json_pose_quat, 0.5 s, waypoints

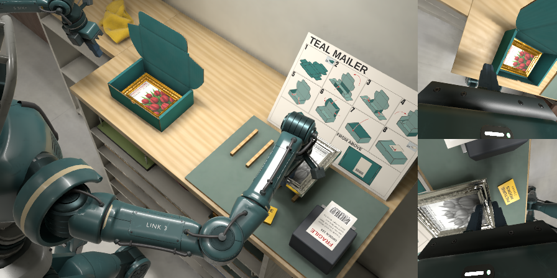R 504 -462 125, 0 -1 -100, -100 1 0, 24. L 471 245 139, 21 -16 -96, 18 -96 20, 0. Base. Camera -59 -721 1124, 42 40 -81, 67 -74 -1
{"right": {"position": [0.504, -0.462, 0.125], "rotation": [0.004, 0.704, -0.711, 0.002], "gripper": 0.024}, "left": {"position": [0.471, 0.245, 0.139], "rotation": [0.092, 0.986, 0.099, 0.098], "gripper": 0.000}, "base": [0.000, 0.000, 0.000]}

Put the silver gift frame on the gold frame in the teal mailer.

{"right": {"position": [0.485, -0.362, 0.123], "rotation": [0.005, 0.872, -0.489, 0.002], "gripper": 0.017}}
